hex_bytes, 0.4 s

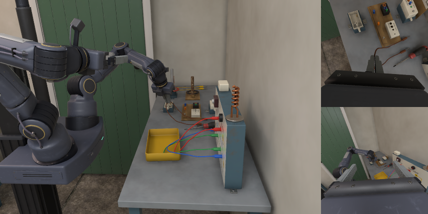R -169 139 819, 41 13 90, 90 12 -42, 110. L 15 486 1365, 24 88 40, 86 0 -51, 2. Base. Camera 625, -2 36 93, 100 5 0

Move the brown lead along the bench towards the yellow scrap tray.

8017FD805800800800000555529A42800757801FFF800800800
